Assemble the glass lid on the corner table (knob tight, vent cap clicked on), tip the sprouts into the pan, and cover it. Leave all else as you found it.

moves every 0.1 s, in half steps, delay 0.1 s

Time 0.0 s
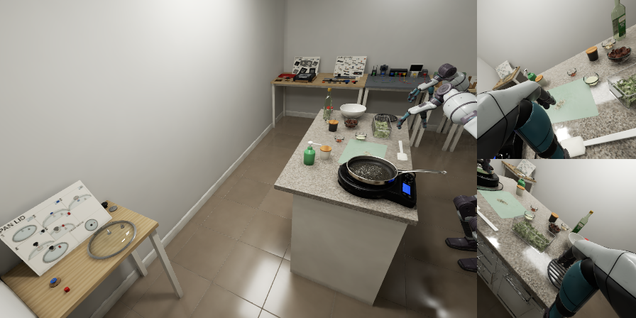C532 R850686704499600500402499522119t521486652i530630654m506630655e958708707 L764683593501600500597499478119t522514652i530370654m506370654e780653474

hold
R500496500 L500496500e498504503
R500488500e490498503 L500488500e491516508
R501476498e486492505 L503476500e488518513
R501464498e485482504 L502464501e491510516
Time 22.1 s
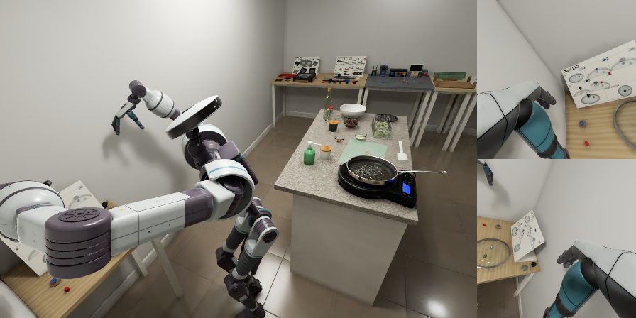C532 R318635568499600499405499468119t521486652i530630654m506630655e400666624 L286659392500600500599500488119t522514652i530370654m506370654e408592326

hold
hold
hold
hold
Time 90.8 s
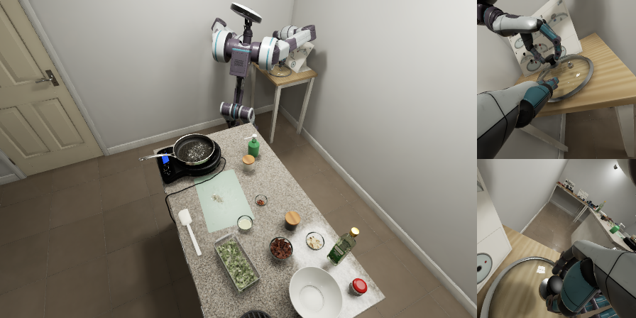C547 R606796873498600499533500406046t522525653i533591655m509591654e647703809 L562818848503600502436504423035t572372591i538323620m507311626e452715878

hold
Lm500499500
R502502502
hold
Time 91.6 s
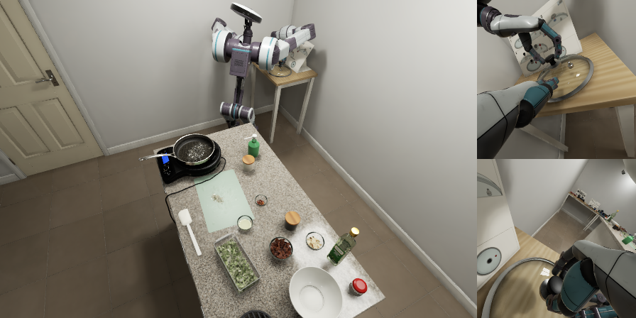C547 R607796874500600500540500409041t522527653i533588655m509589654e646701810 L562818848502600503436504423033t572372591i538323620m505314630e452715878

Rt499504500i500495500m500496500 Li501504505m502496493
R500502502500502500500t499499500i500495500m500496500 Lm502495492
Ri501500500m500496500 Li500504505
R500502502500502500500t501509499i500496499m500497499 Lm502499497
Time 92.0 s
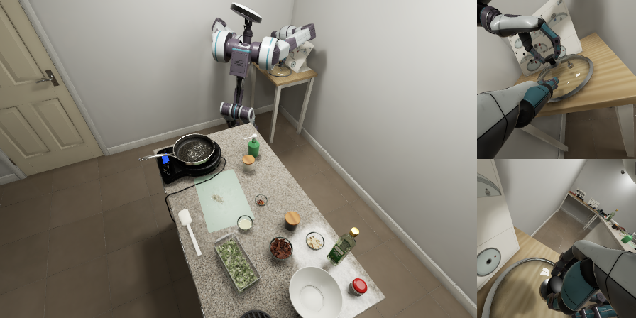C547 R607796874500600500539500408036t521528653i533584655m509585654e646701810 L562818848502600502436503423035t572372591i538322619m506311625e452715878

R502502502500506500500t502522495i499490497m500492497 Lm501500500
R502502502500538500500t502529492i498486496m499488495 Li502504504m500500501
R502502500500580500500t502522494i498489497m499490496e514518488
R502502500500608500500t502524494i498487497m499488496 Lm499500502
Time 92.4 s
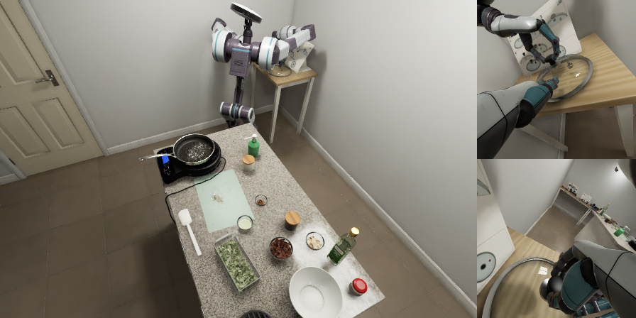C547 R607796874500600500523500403032t521531653i534583654m509584654e646703810 L562818848502600502436503424035t572372591i537322619m507310624e452715878

R500502500500614500500t503527492i498486496m500487495e534520466 Li502505505m500499500
R500502500500616500500t503530490i498484495m500486494 Lm500501502
R500502500500616502500e556512434 Lm500501501
R500502500502616502500t503530491m499486495 Li502505505
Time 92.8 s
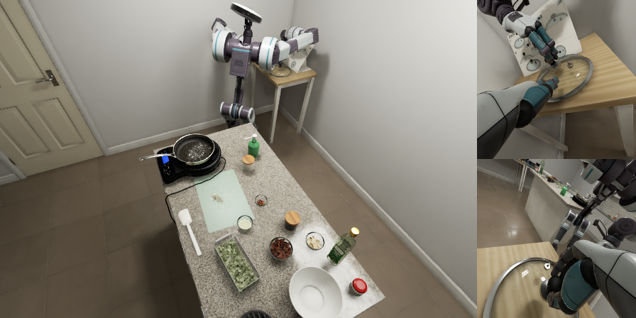C547 R607796874501600500446500416031t521531653i534582654m509584654e652707804 L562818848502600502436503423035t572372591i537323619m506309625e452715878

R500502500502614502500e564500410 Li502505506
R500502500502616502500 Lm501501501
R500502500502616502500e558486400
R500502502502610502500 Lm501501501
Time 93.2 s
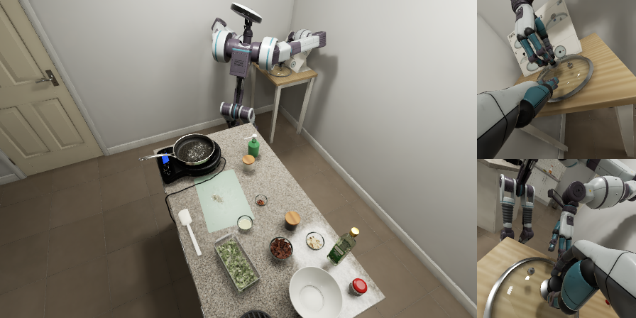C547 R607796873501600499402501480031t521531653i534582654m509583654e664707787 L562818848502600502436503423035t572372591i537323619m506310625e452715878

R500502502504604502500e540470412 Lm501502502
R500502502504594502500
R500502502504578502500e516456450
R500502502502564500500
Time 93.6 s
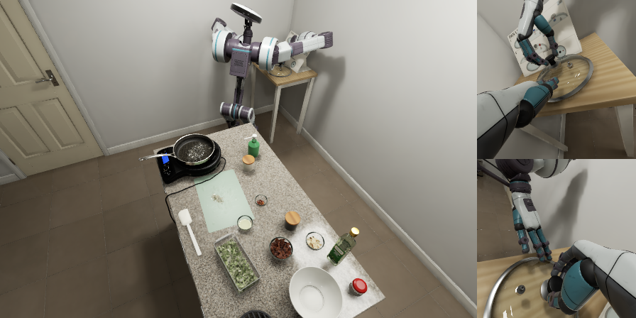C547 R607796873500600499412501548031t521531653i534582654m508583654e672701770 L562818848502600502436503423035t572372591i537323619m506311626e452715878

R500502502502560500500e492430492
R500502502502552500500
R500502502502542500500
R500502502500534500500 Lm501500500
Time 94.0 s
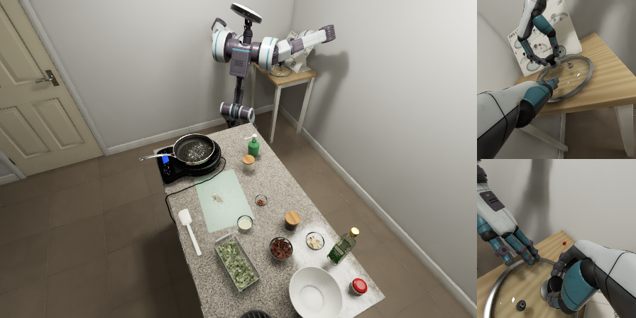C547 R607796873500600500437500578031t521531653i534582654m508583654e672688767 L562818848502600502436503423035t572372591i538323619m506311626e452715878

R500502502500530500500e468432528
R500502502500530498500e480456516
R500504502500530498500
R500504502500532500500e518538484 Li502505505
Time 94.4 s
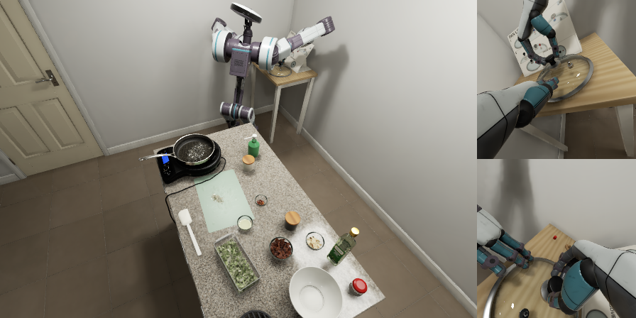C547 R607796873500600500456500590031t520531653i534582654m508583654e667676771 L562818848502600502436503423035t572372591i538323619m506311626e452715878

R500504502500540500500e536576466
R502504502500554500500t506531490m500487495e538598464 Le504496502
R502502502500566498500
R502502502500576498500 Li502505506
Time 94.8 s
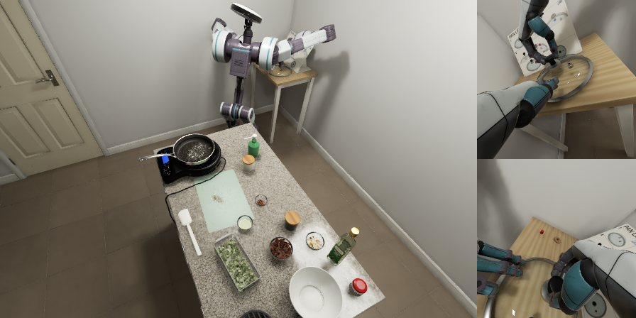C547 R607796873499600499485500599031t520531653i534582654m509584654e672687766 L562818848502600502436503423035t572372591i538323619m506311626e452715878

R502502502500588498500e492536536 Lm501500500
R502502502500600498500e476522566
R502502502500610498500e460512592
R500502502500614496500
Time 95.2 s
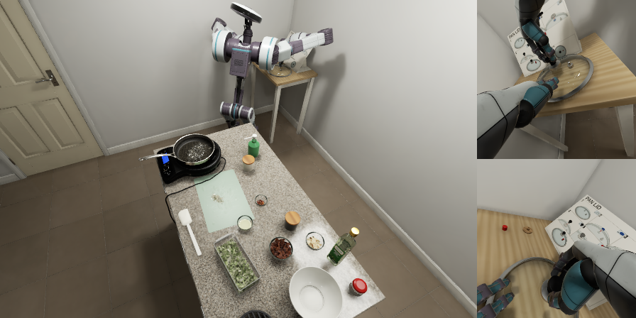C547 R607796873499600500546501589031t521531653i534582654m509584654e671695771 L562818848502600502436503423035t572372591i538323619m507311626e452715878

R502502502498616496500e440514610
R502502502496616496500
R502502502496616496500e434510600
R500502500496616498500e438516588
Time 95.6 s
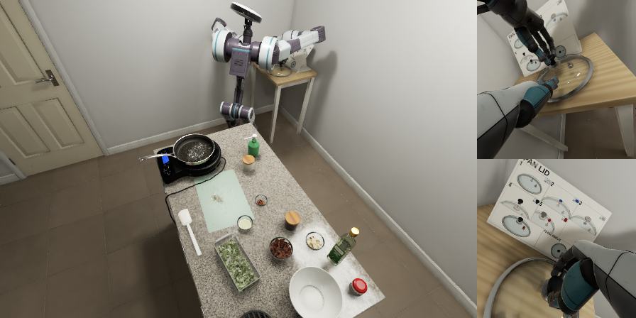C547 R607796874499600501596501528031t521531653i534582654m509584654e661699791 L562818848502600502436503424035t572372591i538322619m507310625e452715878

R500502500496616498500e444522574 Lm500500501
R500502500494608498500e448510562
R500502500494570498500e462490540
R498502500496530498500 Li501506506m500499499
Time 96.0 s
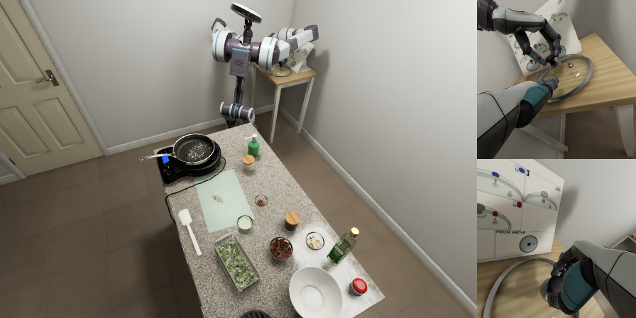C547 R607796874500600501589501454031t521531653i534582654m509584654e651701805 L562818848502600502436503424035t572372591i538322619m506310626e452715878

Li500506506
Lm500500501
Lm501500500
Rt502515496i499492498m500493498 Lm501501501
Rt499500500i500499500m500499500 Lm501499499
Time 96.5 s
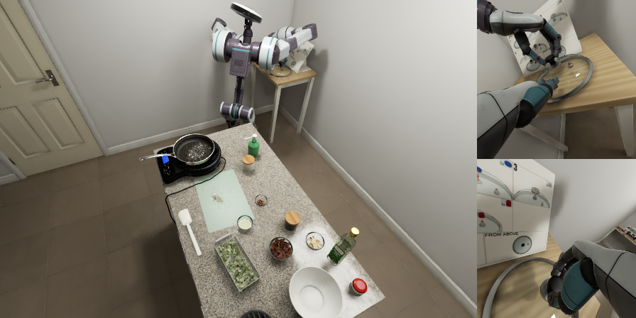C547 R607796874501600500586500449031t521532653i534583654m509584654e648700807 L562818848502600502436503424035t572372591i538323619m506309625e452715878

R500502500500498502500t500499500i500501500m500501500 Lm501500499
R500502500
R500502500500498500500t500500499i500501500m500501500 Lm501499499
Rt500499500 Lm501502502
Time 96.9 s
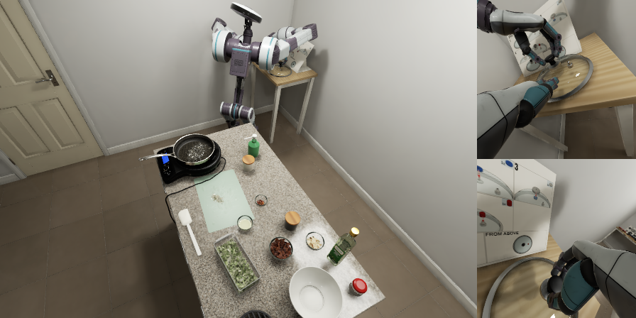C547 R607796874500600500587500450035t521529653i534585654m509586654e649700807 L562818848502600502436503424035t572372591i538322619m506309624e452715878

R500502500498490500500t500495500i499505500m500505500
R502500500500474500500t500494501i499507500m500507500 Li500506507m500501500
R502500500500448500500t500496500i499507500e516480480 Lm500501501
R502500500500418502500t500499500i500502500m500502500
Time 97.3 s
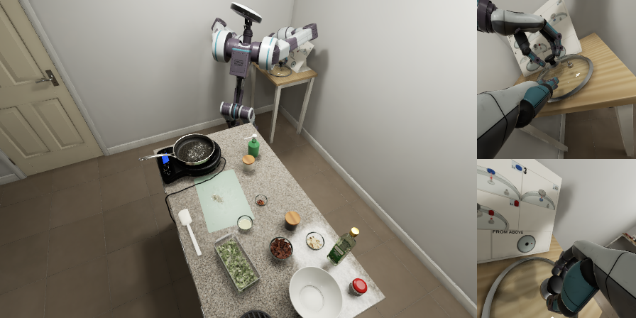C547 R607797874500600500592500461046t521525653i534590655m509592654e649700807 L562818848502600502435503424035t572372591i538322619m506310625e452715878

R500500500500398502500m500499500e538462448 Lm501502503
R502500498502390502500 Lm501501502
R500498500502388500500e556472420
R500502498502386502500e568502400
